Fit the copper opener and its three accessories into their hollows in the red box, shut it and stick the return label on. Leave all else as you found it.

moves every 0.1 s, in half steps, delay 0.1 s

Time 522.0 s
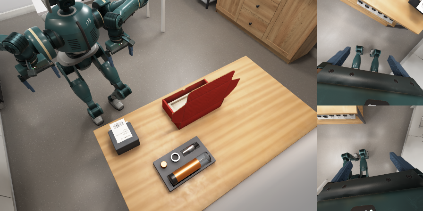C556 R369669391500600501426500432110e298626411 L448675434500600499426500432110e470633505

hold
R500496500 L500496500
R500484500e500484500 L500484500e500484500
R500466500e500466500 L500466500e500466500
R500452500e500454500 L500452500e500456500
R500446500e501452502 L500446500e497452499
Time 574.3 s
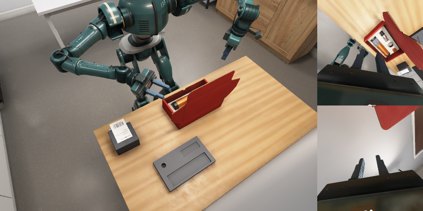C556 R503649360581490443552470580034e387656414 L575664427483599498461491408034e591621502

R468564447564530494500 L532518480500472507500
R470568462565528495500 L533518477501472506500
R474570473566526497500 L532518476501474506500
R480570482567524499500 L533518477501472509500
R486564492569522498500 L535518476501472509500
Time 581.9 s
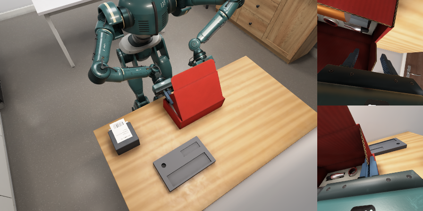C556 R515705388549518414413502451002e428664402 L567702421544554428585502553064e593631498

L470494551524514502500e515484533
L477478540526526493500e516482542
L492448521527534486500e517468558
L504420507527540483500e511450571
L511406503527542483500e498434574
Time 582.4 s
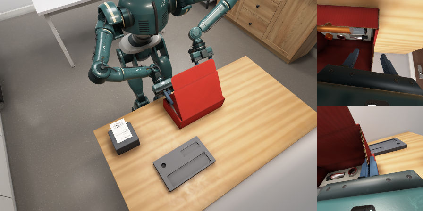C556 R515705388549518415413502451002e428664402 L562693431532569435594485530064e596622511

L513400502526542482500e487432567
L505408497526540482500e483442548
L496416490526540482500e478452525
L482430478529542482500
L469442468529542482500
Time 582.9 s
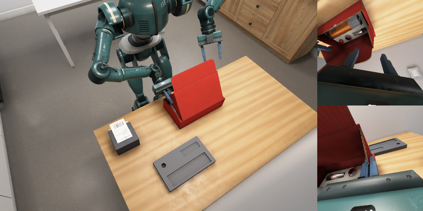C556 R515705388549518415413502451002e428664402 L563670430522578442594468492064e593610522

L457454453526542482500
L455462441526542482500
L453474428526542482500
L453482419526542482500
L453494416526542482500
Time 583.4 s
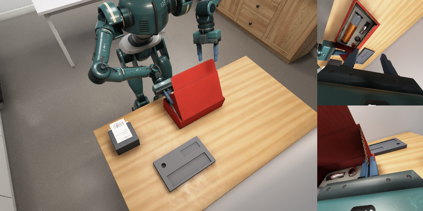C556 R515705388549518414413502451002e428664402 L550659413516589458574461445064e579604501

L457504418526542482500
L470516439523536484500
L481522465516528488500
L487528494510518494500
L486534516506508499500e499502498
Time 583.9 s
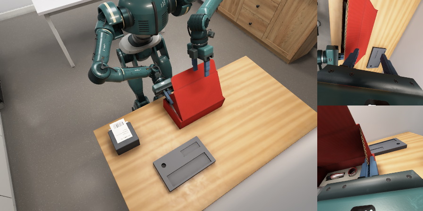C556 R515705388549518415413502451002e428664402 L542664400517594471549466420064e567610483

L484540528508502502500
L484542531510500505500
L486548527514500508500
L489556521515500509500
L494562513515500509500
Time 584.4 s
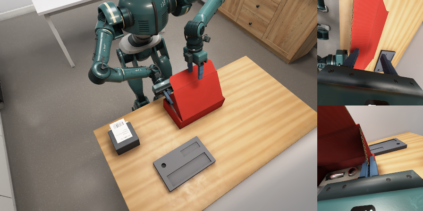C556 R515706388549517414413502451002e429664402 L538675407511597481550478416064e568613482

R501500497 L500564504515500509500
L506562494514500508500
L511560487513500506500
L515556479514500508500
L518548475514500508500
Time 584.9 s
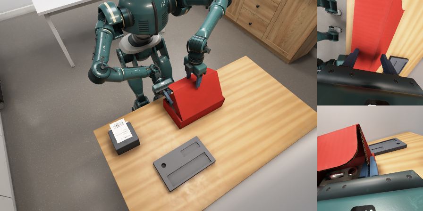C556 R515705388549518415413502451002e428664402 L538689406502600495551495414064e568624476

L513532483510500505500
L508518490
hold
hold
hold
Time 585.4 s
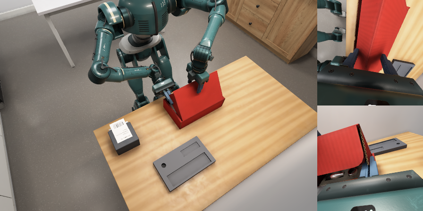C556 R515705388549518415413502451002e428664402 L540692403499600501550501414064e566629473

L503506501499498498489
L501506502
hold
L501504502
hold
L501502502500500500497
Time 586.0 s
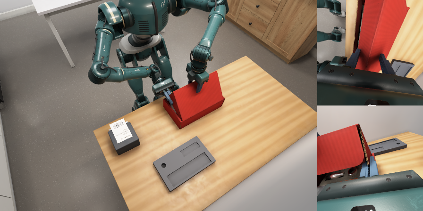C556 R515705388549518415413502451002e428664402 L540693404500600500551500414056e566628473

L501502502500500500497
hold
R501502497503500501528
hold
hold
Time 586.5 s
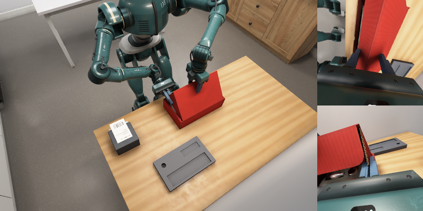C556 R515706387549518415413502451008e428664402 L540693404500600499551499414055e567628473

R501500502500500500500
hold
hold
R499500503501500502500
R492502514509500506500
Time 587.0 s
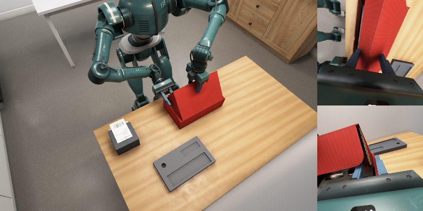C556 R515706388549519415413502451030e428664402 L540693404500600499551499414055e567628473

R483504527517498508500e487484498
R472506546522498513500e485480498
R462506561521496515500
R457504557511496514500
R456502543498494513500
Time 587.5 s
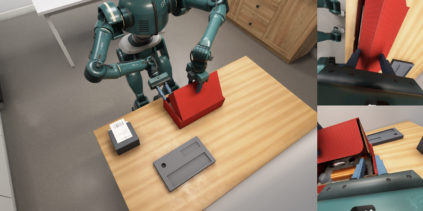C556 R507707400548537420414500448030e423661402 L540693404500600499551499414055e567628473

R453502519487490517500e469486500
R451502500481486523500e457478503
R450504484481484526500e432488511
R449506477481484526500e415502522
R446506477479484527500e407510531
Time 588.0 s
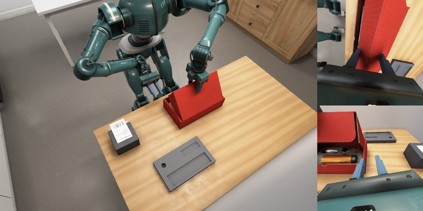C556 R493708399551535421424475440030e409659404 L540693404500600499551499414055e567628473

R446506477479484527500e406508539
R448504476479484527500e408500542
R449506477479484527500e415496545
R449506477479482527500e419492552
R447506479479482527500e421490558
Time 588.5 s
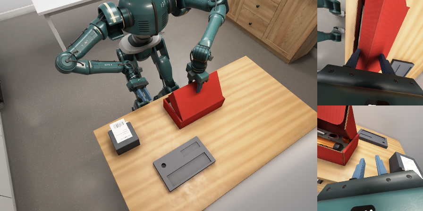C556 R481709394554533422441449438030e389659413 L540693404500600499551499414055e567628473

R445506480479484527500e426496564
R447506479479484527500 L499504503
R448506476479484527500 L498512508492500495500
R448504476479484527500 L494520513484500489500
R449504477479484527500 L492528517477500486500
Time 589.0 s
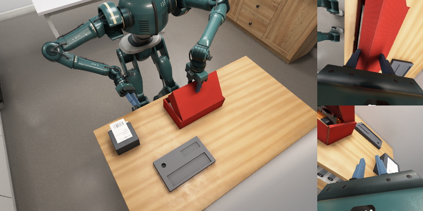C556 R467711388558531425466425443030e371657429 L539694405503600495551494414055e568627474

R449506477481482526500 L492530517474500485500e509470518
R449508477481482526500 L493532516474500485500
R448506476479484527500 L494532513473500483500
R447508479480484529500 L494534513473500483500
R447508479482484528500 L495534510476500484500
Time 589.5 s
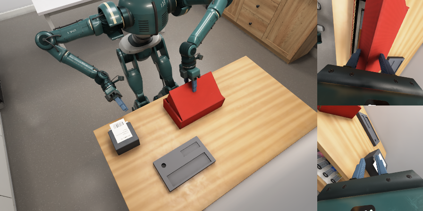C556 R452713382562532429498410457030e360652445 L537703409518593468548463420054e569619479

R450506476481484526500 L496532509482500490500
R454506474480484524500e487500532 L497530507490500495500e496500498
R461506475483486522500 L498522504504500502500e496508493
R470506478487490517500 L499514503517500508500
R484504489 L500508500514500508500
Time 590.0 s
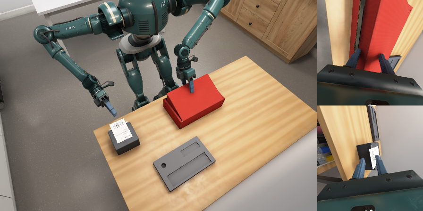C556 R440714375565534432522406474030e357651452 L535708411521591464546458422054e567619478

R495502496499498503500
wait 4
R502500499
hold
hold
hold
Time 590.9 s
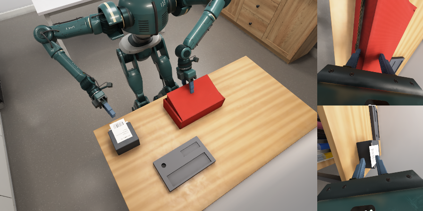C556 R440714375565534432524406475030e357651452 L535709411520592466547461421054e567620478

L498506504511500507514
L495510510522500513500
L495514508526500515500
L497516507526500515500
L496516505527500517500
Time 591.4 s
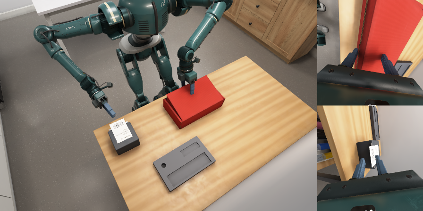C556 R440714375565534432524406475030e357651452 L534710413512597479549476417068e569623477

L498516504527500517500
R502500499 L499516503526500515500
L498514501523500514500
L498510501519500512500
L500508500515500509500
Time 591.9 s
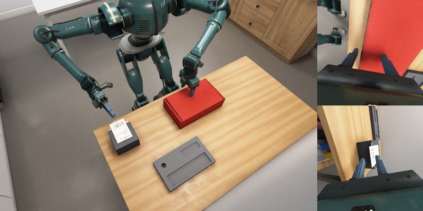C556 R440714375565534432524406475030e357651452 L534714413499600502551502414068e570634474

L500506500
L500504500504500502500
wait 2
L500506500
L500510500
L500514500
L500518500
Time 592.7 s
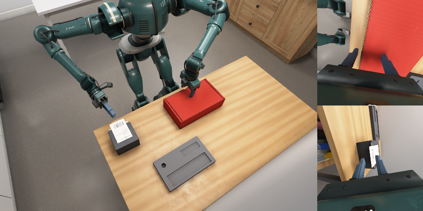C556 R440714375565534432524406475030e357651452 L534714413497600505551506414068e570635473

L500500500
L500500500
hold
hold
L499502498500500500500
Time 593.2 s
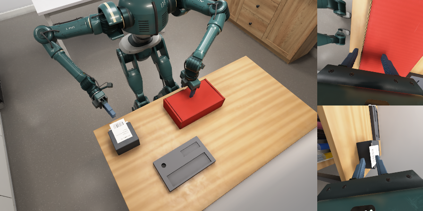C556 R440714375565534432524406475030e357651452 L534714413497600505551506414068e570635473

hold
R502502496 L500492500501500502500
R508506486500502500500 L502474499
R513508476 L514460496500500500500
R514506470 L535464495
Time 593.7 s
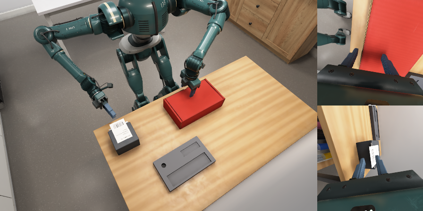C556 R441715374565534432523406475030e358651450 L534712413497600506551507414068e570634473

R514504470 L558476495497500499500
R514504470 L580482493495500499500
R513502478 L590482494495500496500
R506502487 L592484493495500496500
R501500497 L583488494496500498500
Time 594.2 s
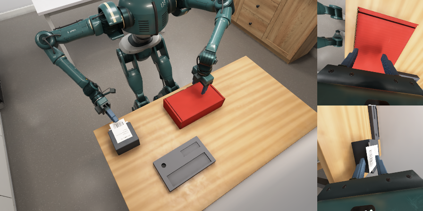C556 R445716366564534432523406475030e361653442 L551705412498600502551503414068e577632479

L568492496496500498500
R498500501502500499500 L545496496
L520498497
L504500500
hold
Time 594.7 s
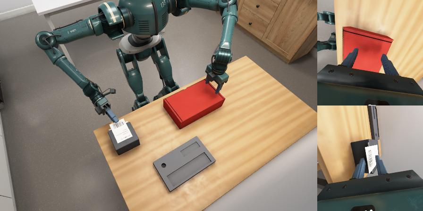C556 R445716366564535432523406474030e362653442 L566703411500600500551500414068e581633483

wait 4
R498502501
hold
hold
hold
R500500500500500500470 L500500500500500500460
L500500500500500500460
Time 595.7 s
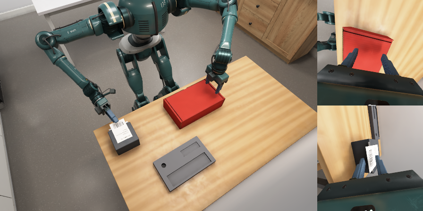C556 R444716366564535432523406474030e361653442 L566703411500600500551500414068e581633483

L500500500500500500460
L500500500500500500460
L500500500500500500466
hold
hold
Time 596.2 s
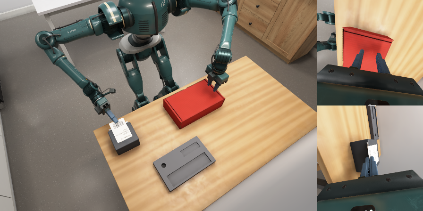C556 R444715366564533431522406475001e361653442 L566703411500600500551500414032e581633483

hold
hold
hold
R499502503
R497488507
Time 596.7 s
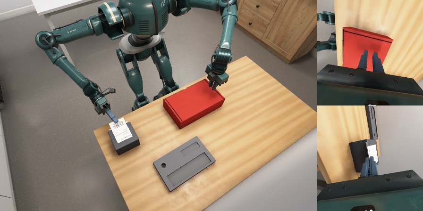C556 R444715366565532431521405475001e361653442 L566703411500600500551500414016e581633483

R495472510
R495460510499500503500
R495454510
R495444510
R508440516
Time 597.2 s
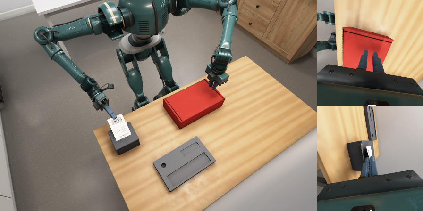C556 R443707368564534431523406474000e358651449 L566703411500600500551500414016e581633483

R537448526
R569466535498498501500
R592484540
R603496542500498500500
R607500545
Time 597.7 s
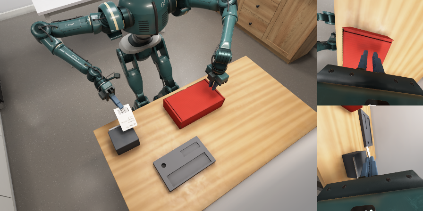C556 R456696376565534432523406475000e360645446 L566703411500600500551500414016e581633483

R607500545
R607500545500498500500
R607500545
R606500543501498497500e590570424
R608500542
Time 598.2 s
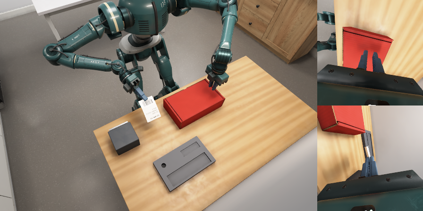C556 R487696389566535433524406475000e379666422 L566703411500600500551500414016e581633483

R608500542
R607500545500498500500
R607500545
R607500545e630544472
R608500546502498499500e632534482
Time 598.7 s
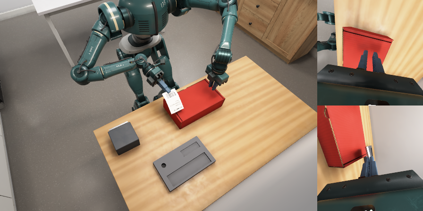C556 R513696400567534434524406476000e405680411 L566703411500600500551500414016e581633483

R602500543
R590502539
R567498529500498500500
R535498516
hold
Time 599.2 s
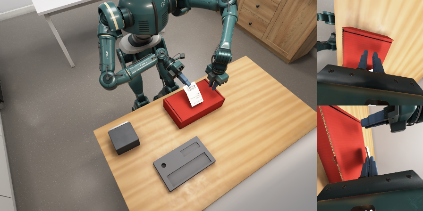C556 R537696410568534435524406476000e435687410 L566703411500600500551500414016e581633483

hold
R500502500
hold
R500500500
R502506499
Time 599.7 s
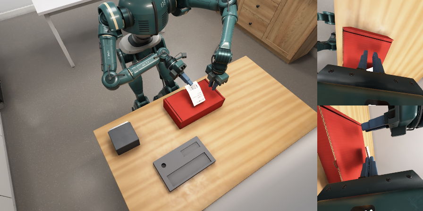C556 R539696411568534435525406476000e436687410 L566703411500600500551500414016e581633483

R504520500
R507532500
R507536500
R504536502
R499536505
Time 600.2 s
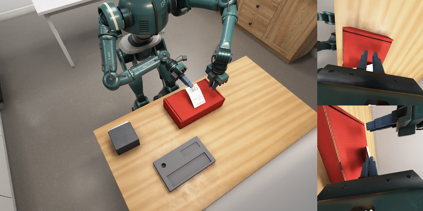C556 R540701411568534435524406476000e436690411 L566703411500600500551500414016e581633483

R496536509e497510507
R496536509
R497528507
R498514504
R498504501
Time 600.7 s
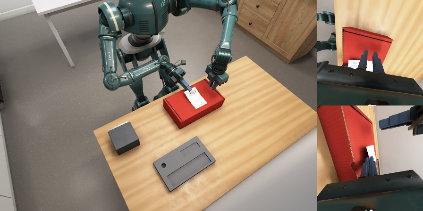C556 R540710413568534435524406476000e435693413 L566703411500600500551500414016e581633483

hold
hold
R500496500500500500513
R498492501
R493490507
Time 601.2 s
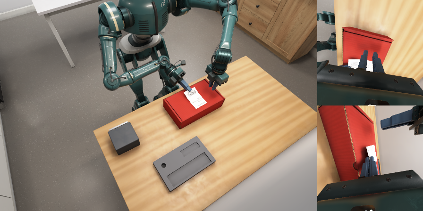C556 R539710413568534435524406476010e435693413 L566703411500600500551500414016e581633483

R485490514 L496502498
R473484526501500502500 L481504484
R465478535503498505500 L460508468503500501500
R466474537509492511500 L440512452504500502500
R473470533513486518500 L429518445504502502500
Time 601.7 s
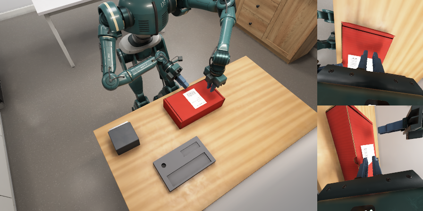C556 R534707418568536436526407475013e433693413 L562704407500600500551500414016e577634479

R480468529516484523500 L433526447504500502500
R484468528519482524500 L442534456
R484470528519482524500e504454476 L467536473500500500500
R483470527517482525500 L487534489
R485472526516482523500 L499528498
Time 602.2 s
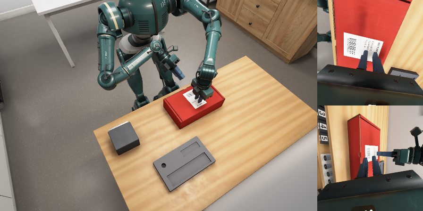C556 R528699426567558453548418468013e432684408 L546711396498600504551504414016e560644467

R486476523516484518500 L502522499
R491486515510492513500
L501512502
hold
hold
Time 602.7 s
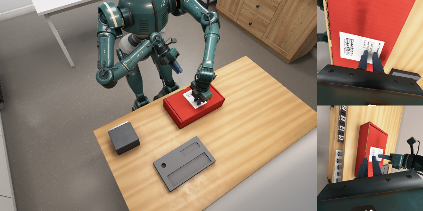C556 R525694431562571466562429466013e434677405 L546714395498600503551503414015e560645466

hold
hold
hold
R502500496
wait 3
R500502500500500500540 L501500502
